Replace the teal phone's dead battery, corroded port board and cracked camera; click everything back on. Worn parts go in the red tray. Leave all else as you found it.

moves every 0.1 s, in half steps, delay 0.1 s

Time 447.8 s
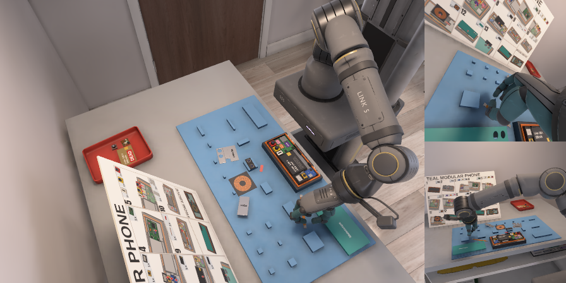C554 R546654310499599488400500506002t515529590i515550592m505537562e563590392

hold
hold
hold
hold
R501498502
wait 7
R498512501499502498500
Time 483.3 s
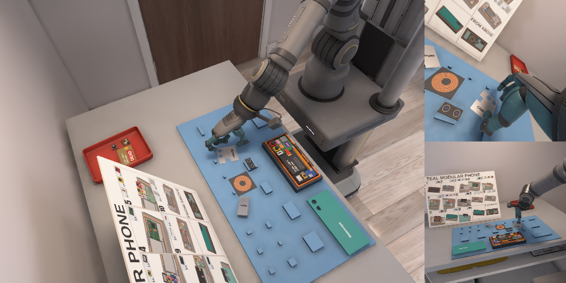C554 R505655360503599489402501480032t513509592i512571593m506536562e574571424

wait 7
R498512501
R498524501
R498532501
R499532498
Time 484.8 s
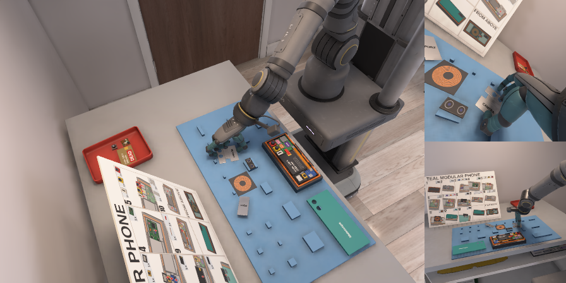C554 R505661359503599489402501480032t513509592i512571593m506536562e571572422

hold
Rt500499500
hold
Rt500499500
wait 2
Rt500505499i501495499
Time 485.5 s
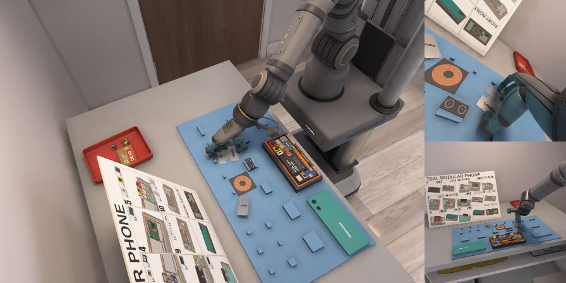C554 R504662359503599488402501480032t513508592i512570592m506536562e571572422

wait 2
Rt500499500i500499499
Rt500502500i500496499m500500499
Rt500503500i501495499m500500497
hold
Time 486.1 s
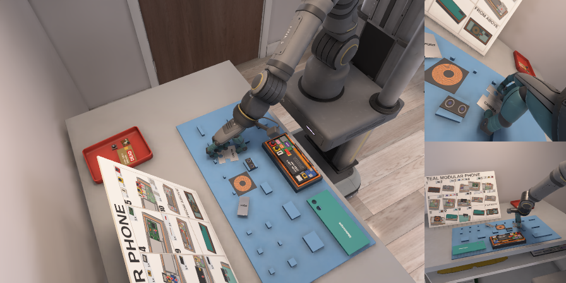C554 R504662359503599489402501480030t513510591i513568591m506536561e571572422

Rm500500497
Ri500495499m500500497
hold
hold
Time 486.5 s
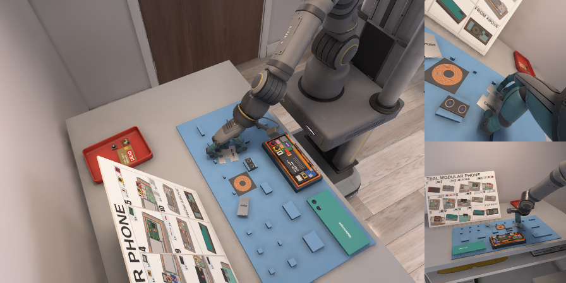C554 R504662359503599489402501480030t513510591i513568591m506536557e571572422

R498498501m500500498
R498496501
R498490501
R500482500m500501499
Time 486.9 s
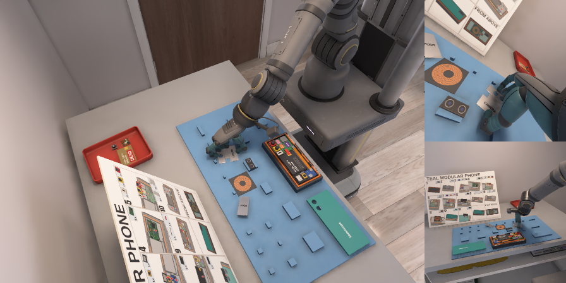C554 R504662359503599489402501480030t513510592i513568591m506536555e571572422

R500474500
R501470502
R499468503
R499468503
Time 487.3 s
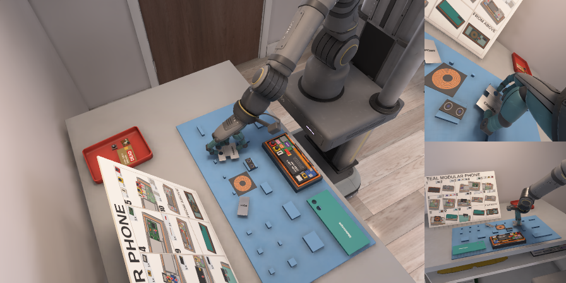C554 R505657359503599489402501480030t513510592i513568591m506537554e573571424

R498476501
hold
hold
hold
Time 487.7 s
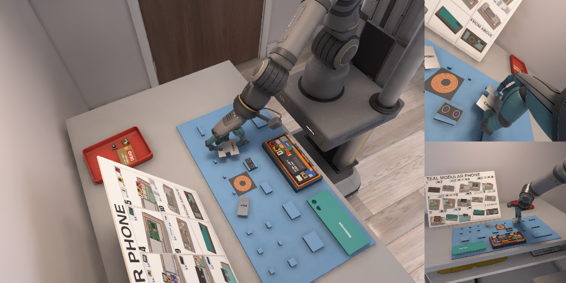C554 R504654359503599489402501480030t513510592i513568591m506537554e574571425

hold
R506476500499498498500
R517456500499494498500
R547446503497488499500
R578456505497482499500
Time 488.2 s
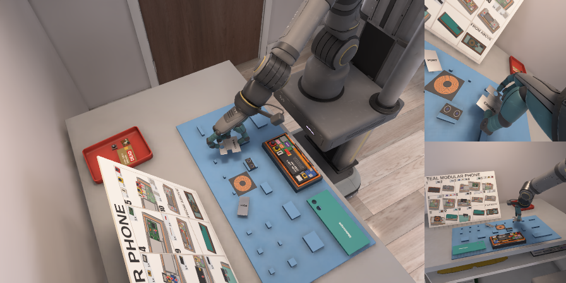C554 R509648360504599488403501476030t513510592i513568591m506537554e578570427

R606472506497478499500
R618484504499476498500
R618496504499476498500
R609506505499478496500
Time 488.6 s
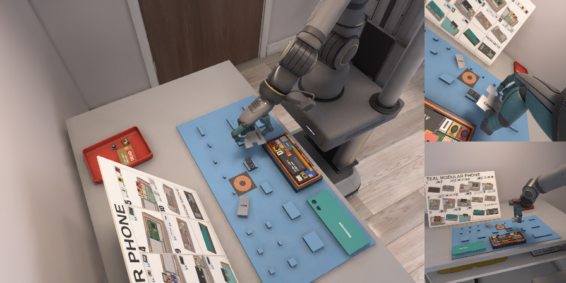C554 R525645360505599488406501465030t513510592i513568591m506537554e591570435

R592518504499480496500
R573528504499482496500
R547536503
R524538502499492498500
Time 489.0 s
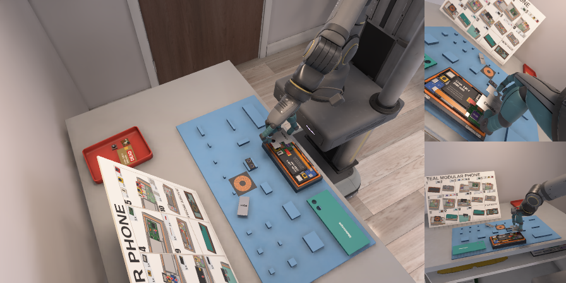C554 R539650361508599487410502456030t513510592i513568591m506537554e597571441

R509530501
hold
hold
hold
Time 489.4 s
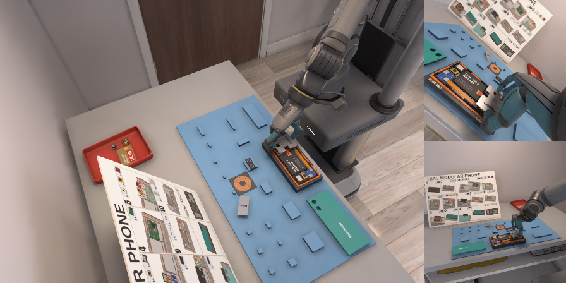C554 R540653361509599488411502454030t513510592i513568591m506537554e597571440

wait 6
R496504499
R496508499501500497500
R496510499
R498510501
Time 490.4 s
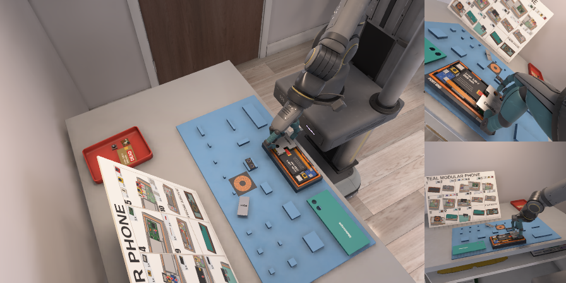C554 R540654361510599488411503455030t513510592i513568591m506537554e596571439

hold
R501504502
R498502501
R496500499
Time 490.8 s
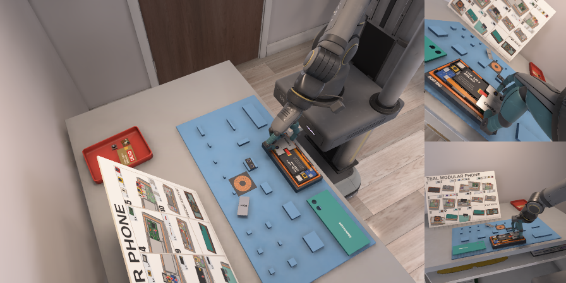C554 R540655361510599488411503455030t513510592i513568591m506537554e596571439

R496500499
R498500501
hold
hold
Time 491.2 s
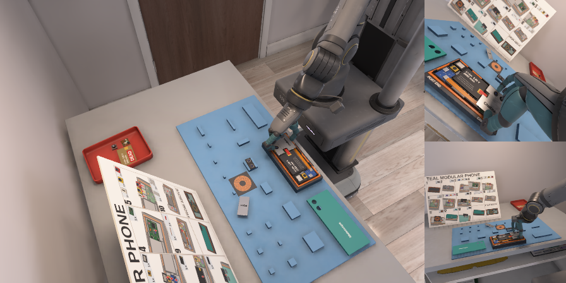C554 R540655361510599488411503455030t513509592i513567591m506537554e596571438

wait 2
Rt499502500i500498500
R498498501t500501500i500499500
R498494501t501499501i500501500
R498490501t501498502i500502500
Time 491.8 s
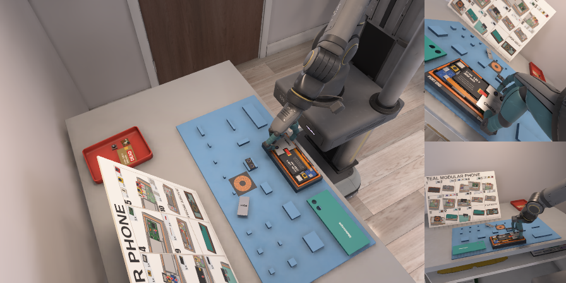C554 R540655361510599488411503455030t513509592i513568592m506537554e596571439

R492484496501502502500
R485482494t500500499i500502501m500499504
R473486488501502504500t499501499m500500505
R467494484502502506500t499500499m500500505
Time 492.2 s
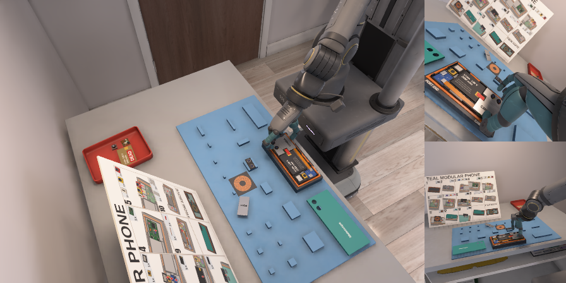C554 R537652360508599489411502455032t513508592i513570592m506537558e595571438

R470506485m500500504
R477514489501502504500
R485518494m500500502
R493518498
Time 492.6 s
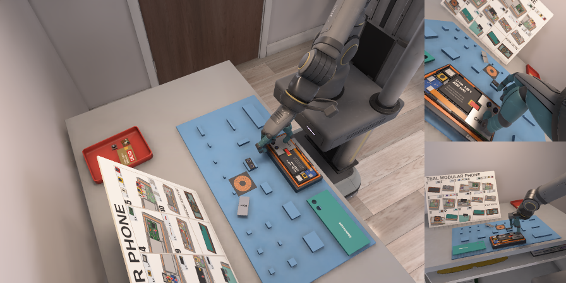C554 R534654358506599489410501456033t513508592i513570592m506536561e592570434

R496516501
R500512500
R500512500
R498514501
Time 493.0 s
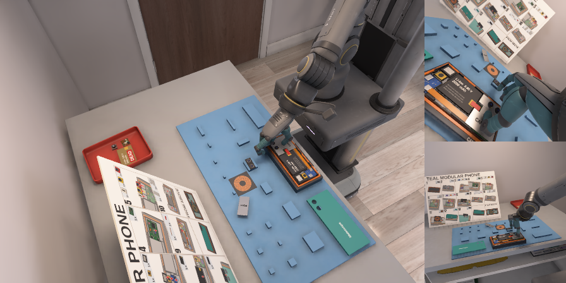C554 R534655358506599489410501456032t512508591i513570592m506537562e591570433

hold
hold
R497508503
R499502503499500503500
